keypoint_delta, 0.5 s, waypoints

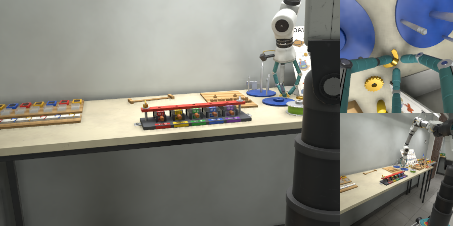R 451 325 1413, 15 95 26, 48 -31 82, 19, tips 0 -15 199, 14 8 199, -14 8 199. Base. Camera 342, -1 27 96, 100 3 0

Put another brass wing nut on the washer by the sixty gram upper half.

R500500500509495516491506485t500505500i496498500m506496500 B500500500
